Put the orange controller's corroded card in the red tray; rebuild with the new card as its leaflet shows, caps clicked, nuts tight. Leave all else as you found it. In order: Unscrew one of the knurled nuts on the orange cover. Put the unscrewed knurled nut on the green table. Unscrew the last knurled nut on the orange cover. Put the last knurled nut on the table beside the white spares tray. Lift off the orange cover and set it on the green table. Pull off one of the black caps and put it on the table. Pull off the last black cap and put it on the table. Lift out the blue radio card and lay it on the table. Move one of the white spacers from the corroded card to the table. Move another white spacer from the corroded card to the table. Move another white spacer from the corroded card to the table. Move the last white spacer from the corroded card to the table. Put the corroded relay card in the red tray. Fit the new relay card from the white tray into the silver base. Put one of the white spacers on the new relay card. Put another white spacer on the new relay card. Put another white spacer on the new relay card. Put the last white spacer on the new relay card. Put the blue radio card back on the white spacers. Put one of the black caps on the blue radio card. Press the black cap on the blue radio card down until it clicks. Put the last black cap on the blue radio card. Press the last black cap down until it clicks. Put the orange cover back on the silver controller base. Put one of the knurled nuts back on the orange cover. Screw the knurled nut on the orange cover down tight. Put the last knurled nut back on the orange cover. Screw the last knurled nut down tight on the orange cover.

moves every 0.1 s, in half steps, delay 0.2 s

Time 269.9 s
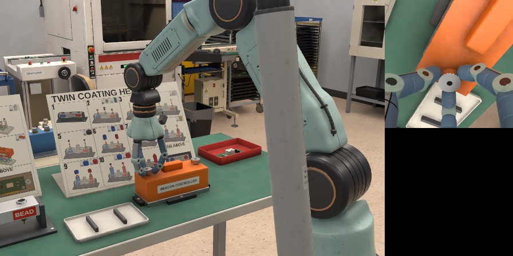C517 R474613521500600500546500411023t500481647i518509647m484510647e529506471

R500500500500620500500m515489491
R500500500500618500500
R500498500500618500500
R500498500500620500500
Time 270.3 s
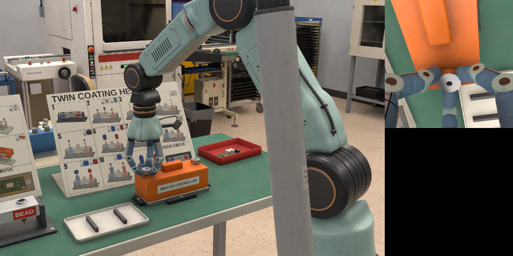C517 R474614521500600500463500407020t500482646i516508646m485510646e529506471

R498500500500618500500
R498500500500620500500
R500498500500620500500i485495493m514489492
R500498500500618500500
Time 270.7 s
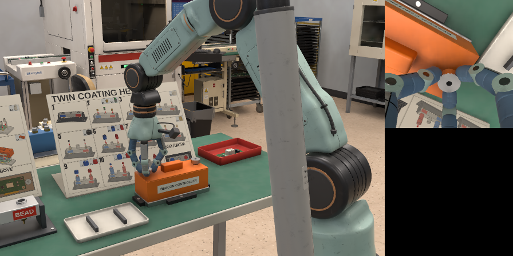C517 R474614521500600500404500471020t500482646i516508646m485509646e529506471

R500500500500618500500
R498500500500618500500
R498500500500618500500
R500500500500618500500
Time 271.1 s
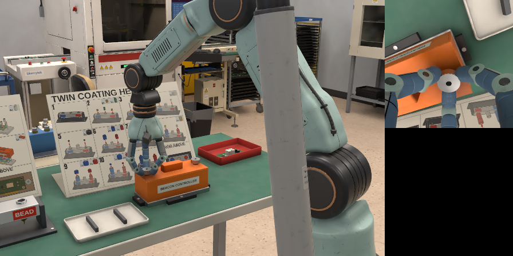C517 R474614521500600500418500557020t500482646i516508645m485509646e529506471

R500500500500618500500
R500500500500620500500
R500500500500620500500
R500500500502620500500i487494493m515489491
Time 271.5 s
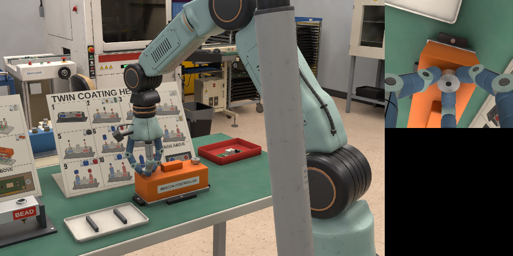C517 R474614521500600500493500600020t500482646i515509645m484509646e529506471

R500500500502618500500
R498500500500618500500
R498500500500620500500
R500500500502618500500
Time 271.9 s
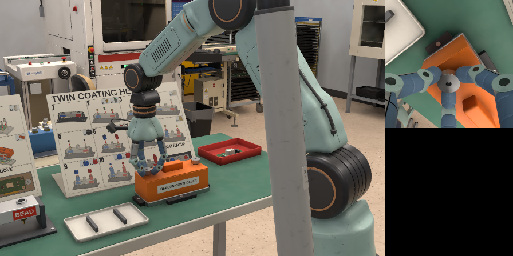C517 R474614521500600500574500568020t500482646i515509645m484509646e529506471

R500500500502618500500
R498500500500620500500
R498500500500610500500
R500500500502570500500i487493493m514488491
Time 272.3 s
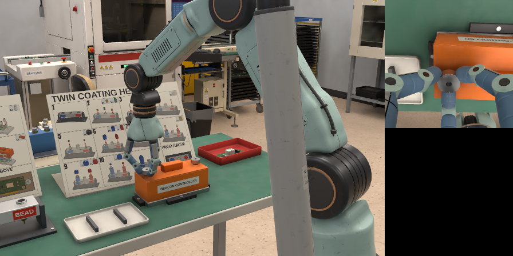C517 R474614521500600500599500484020t500482646i515509645m484509646e529506471

R500498500502524500500
R498498500500504500500t500509496i489495495m512489492
Rt500508497i491496496m510491494
R500500500500498500500t500506498i493497497m507493496
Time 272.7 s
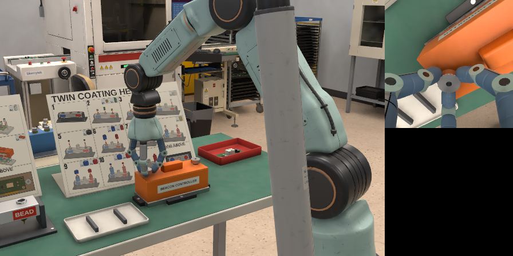C517 R474614521500600500583500445020t500482646i516509646m484509646e529506471

R500500500500492500500t500502499i497499499m503497499
R500500500500478500500t500499500i501500500m499500500
R498500500500440500500t500497500i503501500m498502500
R498500500500402500500m498502500
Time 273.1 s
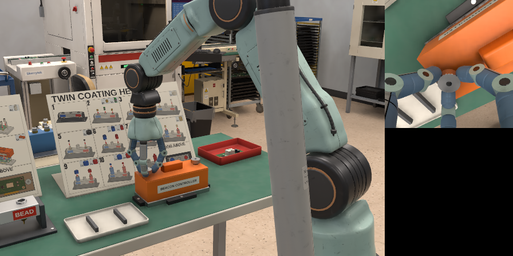C517 R474614521500600500586500449022t500481646i516509646m483509647e529506471

R500500500500386500500
R502500500500382500500
R500500500500380500500m498501500
R500500500498382500500t500499500i501501500
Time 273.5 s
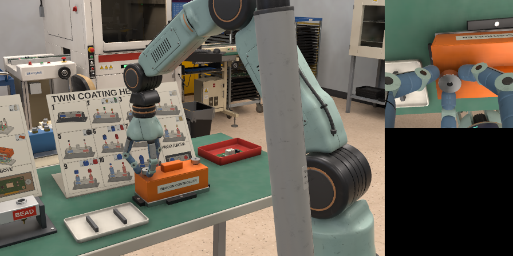C517 R474614521500600500598500519027t500479646i519510646m481511647e529506471

R500500500498382500500t500498500
R500500500500382500500
R500500500500380500500i501501501
R500500500500380500500
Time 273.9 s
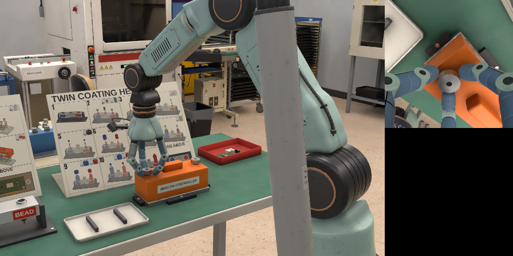C517 R474614521500600500546500589030t500477646i520511646m479511647e529506471

R500500500500380500500
R500500500498382500500
R500500500498382500500
R500500500500380500500
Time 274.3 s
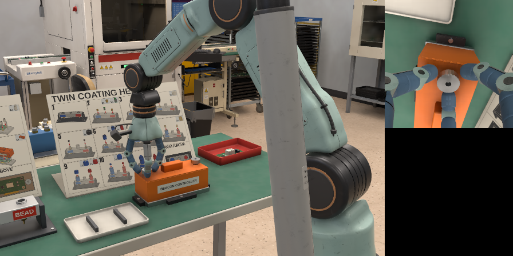C517 R474614521500600500459500591031t500477646i521512647m479512647e529506471

R500500500500382500500
R500500500500380500500
R500500500500380500500
R500500500500380500500
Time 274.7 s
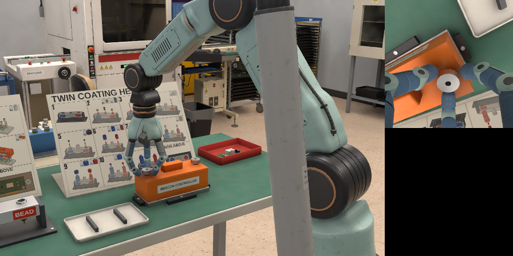C517 R474614521500600500403500525031t500477646i521512647m479512647e529506471

R500500500500382500500
R500500500500382500500
R500500500500382500500
R500500500500380500500
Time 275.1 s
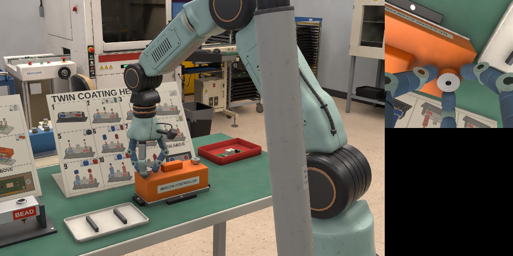C517 R474614521500600500420500440031t500477646i521512647m479512647e529506471

R500500500500382500500
R500500500500382500500
R500500500500380500500
R500500500500390500500
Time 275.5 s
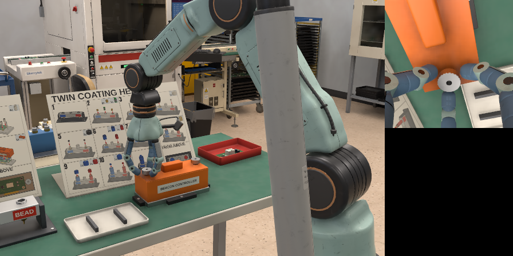C517 R474614521500600500497500400031t500477646i521512647m479512647e529506471

R500500500500432500500
R500500500500476500500
hold
hold
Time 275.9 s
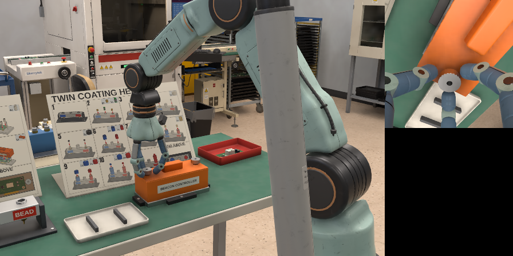C517 R474614521500600500558500419031t500477646i521512647m479512647e529506471

R500500500500502500500t500504501i495497500m505497500
R500500500500506500500
R500500500500510500500t500505500i495497499m505497499
R500500500500518500500t500502499i496498498m503499498
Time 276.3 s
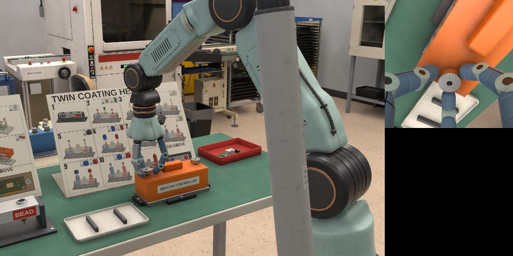C517 R474614521500600500557500418025t500479647i518510647m482510647e529506471

R500500500500556500500t500505497i492496496m507496496
R500500500500598500500t500507496i489494494m510494495
R500500500502616500500t500508496i488494494m510493495
R500500500502618500500t500509496i486493493m511492494
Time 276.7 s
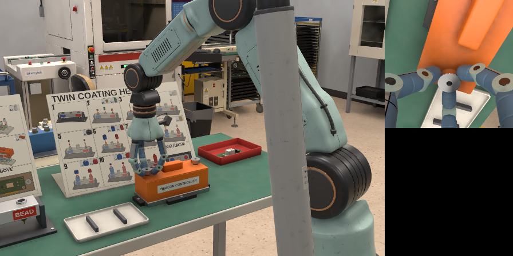C517 R474614521500600500518500402021t500481646i517509646m485509646e529506471

R500498500500618500500t500510495i485493492m513491492
R500498500500618500500t500511495i484493492
R500500500500618500500
R500498500500618500500
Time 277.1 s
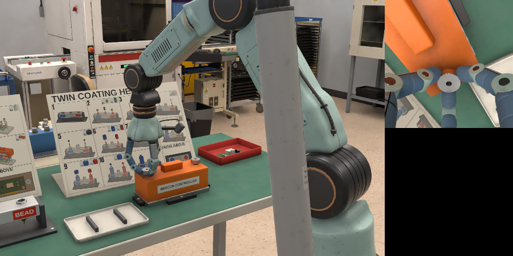C517 R474614521500600500434500425020t500482646i516509646m485509645e529506471

R500498500500620500500i485492492
R500500500500620500500
R500498500500620500500
R500498500500620500500
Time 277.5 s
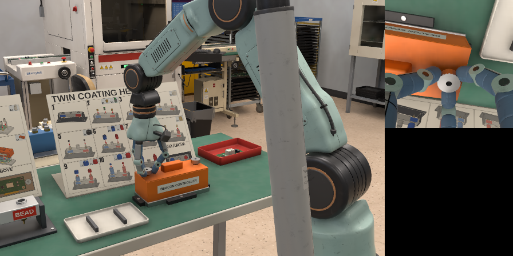C517 R474614521500600500400500504020t500482646i516509646m485508645e529506471

R498500498500618500500
R498500498500618500500
R500498500500620500500
R500498500502618500500
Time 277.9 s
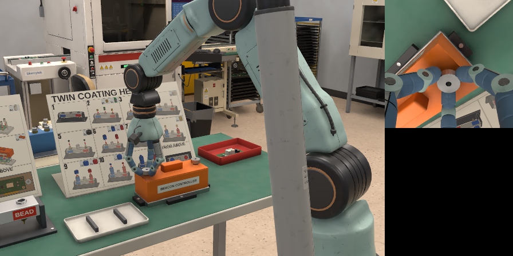C517 R474614521500600500441500581020t500481646i515509646m484508646e529506471

R498500500502618500500
R498500500500618500500
R500498500500620500500
R500498500500620500500
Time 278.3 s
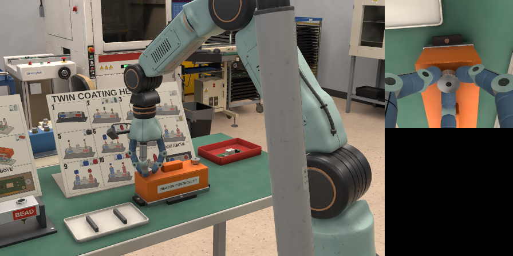C517 R474614521500600500526500596020t500482646i515509646m484509646e529506471

R498500500502620500500
R498500500502620500500
R500498500500618500500
R500500500500618500500m514490492
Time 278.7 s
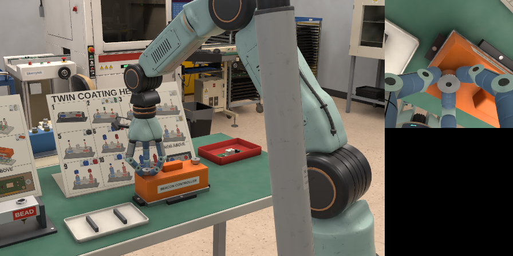C517 R474614521500600500592500539020t500482646i515509646m484509646e529506471

R498500500502620500500
R498498500502610500500
R498500500500568500500
R500500500500524500500
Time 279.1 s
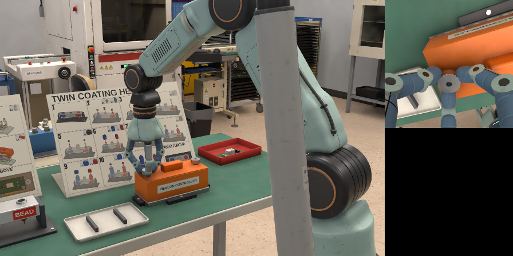C517 R474614521500600500589500454020t500482646i515509646m484509646e529506471

R500498500500504500500
hold
Rt500508496i489493494m510493494
R498500500500494500500t500503499i496498498m504498498
